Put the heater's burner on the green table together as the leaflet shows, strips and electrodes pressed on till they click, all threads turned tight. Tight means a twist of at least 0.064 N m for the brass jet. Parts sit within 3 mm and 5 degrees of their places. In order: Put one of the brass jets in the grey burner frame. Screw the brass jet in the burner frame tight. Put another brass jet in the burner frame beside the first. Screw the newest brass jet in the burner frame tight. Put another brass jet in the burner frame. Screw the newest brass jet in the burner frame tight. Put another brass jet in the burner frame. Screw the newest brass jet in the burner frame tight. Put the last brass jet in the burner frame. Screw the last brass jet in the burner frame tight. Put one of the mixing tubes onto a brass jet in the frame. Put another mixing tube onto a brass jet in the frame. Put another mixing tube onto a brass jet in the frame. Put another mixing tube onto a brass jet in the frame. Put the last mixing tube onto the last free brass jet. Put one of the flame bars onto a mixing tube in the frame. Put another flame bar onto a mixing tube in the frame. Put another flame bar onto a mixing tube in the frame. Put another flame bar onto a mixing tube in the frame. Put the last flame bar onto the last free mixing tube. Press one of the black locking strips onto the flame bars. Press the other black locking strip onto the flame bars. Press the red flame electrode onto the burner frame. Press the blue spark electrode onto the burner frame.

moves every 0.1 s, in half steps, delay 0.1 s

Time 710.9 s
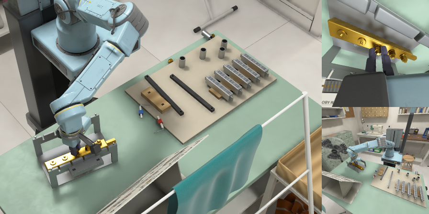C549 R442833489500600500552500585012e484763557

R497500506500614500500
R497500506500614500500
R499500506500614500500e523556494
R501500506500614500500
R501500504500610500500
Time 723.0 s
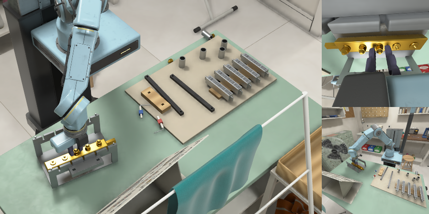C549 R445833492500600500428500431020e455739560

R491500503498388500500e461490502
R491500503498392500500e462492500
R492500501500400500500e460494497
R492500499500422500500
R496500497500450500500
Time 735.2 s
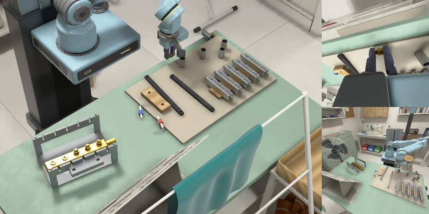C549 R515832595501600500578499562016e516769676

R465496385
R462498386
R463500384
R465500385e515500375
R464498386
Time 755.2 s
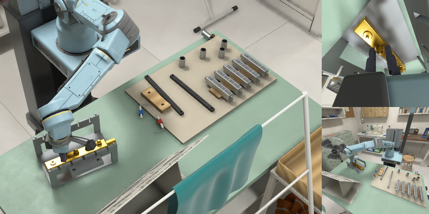C549 R435833483500600499489501599020e476763551

R507500505500390500500
R507500507500386500500
R505498509500388502500
R503500509500388500500e470466511
R502500511500386500500e466468508
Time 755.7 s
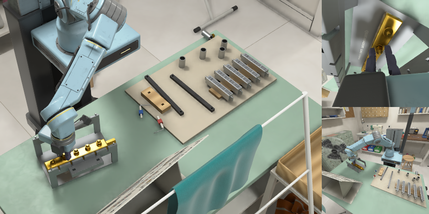C549 R437833485500600500407500537020e467752554

R498500510500386500500e462468508
R496498510500388500500e460470507
R495500507500390500500e458474507
R495500507500386500500e455476505
R493500505500386500500e453480504
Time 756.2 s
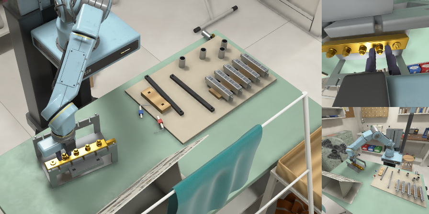C549 R436833487500600500424500436020e456744556

R491500505500386500500
R489500502500390498500
R490498500498398498500
R494500499498422500500e474494500
R498500498500452500500
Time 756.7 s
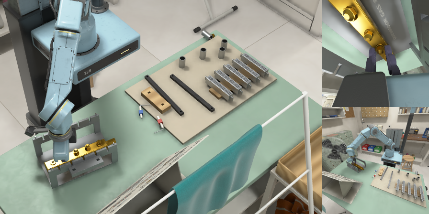C549 R434833488500600500518500402020e443739556

R501500496500476500500
R499500494500492500480
hold
hold
hold
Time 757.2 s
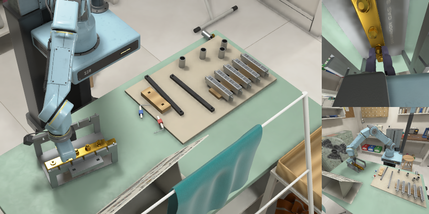C549 R434833487500600500541500409013e441740556

hold
hold
hold
hold
R500500502500518500500
R502500502500538500500
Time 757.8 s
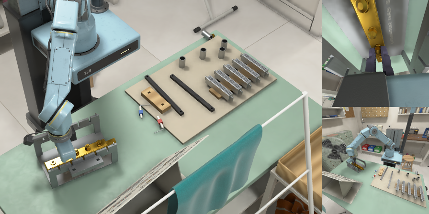C549 R434833487500600500540500409012e441740556

R504500501500568500500
R504500501500594500500
R504500501500608500500
R504500499500612500500e549516498
R504500499502612500500
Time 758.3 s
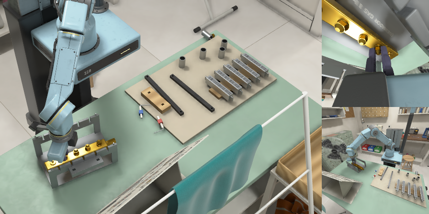C549 R435833487500600500472500404012e448741556

R503500496502614500500
R503500496500614500500
R501500496500612502500e547526496
R499500496502612500500
R499500496502614500500
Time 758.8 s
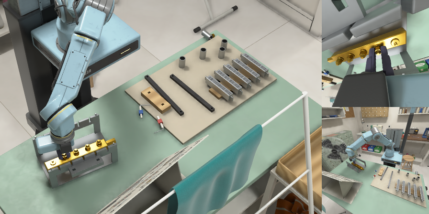C549 R436833486500600499402500479012e461747555

R497500495502612500500e542538493
R497500495502614500500
R494500497500614500500
R494500497500616500500
R494500499502614500500e534546490
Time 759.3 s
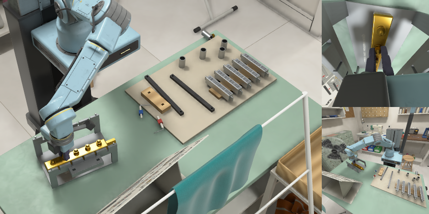C549 R436833484500600500435501576012e471756553

R494500499502612500500
R494500501500612500500
R494500501500612500500
R493500503500614500500e524550492
R493500503500614500500
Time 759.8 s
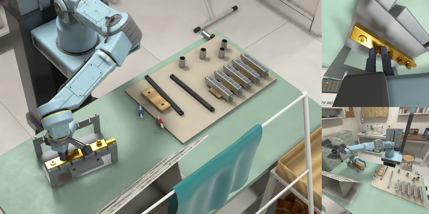C549 R434833484500600500537500593012e479768551

R495500505500610500500
R495500505500612500500e519554493
R497500506500614500500
R499500506500612500500
R499500506500614500500
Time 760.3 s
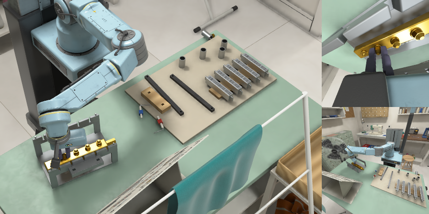C549 R433833485501600500599499512012e485782549

R501500506500612500500e509560493
R501500504500612500500
R501500504500602502500
R502500502500578502500
R500498502500550500510
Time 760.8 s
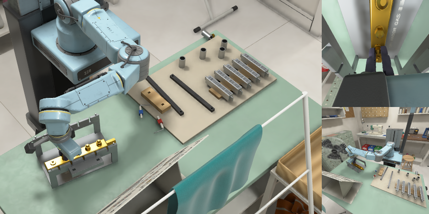C549 R434833487501600499560499420012e487797548

R500498500500524500508
R500500500
hold
R500502500500496500500
R498500502500482500500
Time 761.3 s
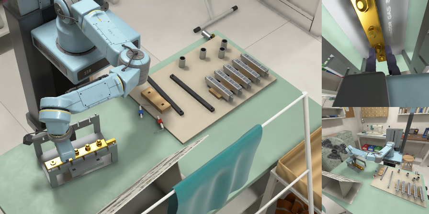C549 R434833487500600499539499408020e487799547

R495498505500464500500
R494498501500434500500
R493500495500406500500
R493500493500392500500e491454503
R495500493500390500500e489454502
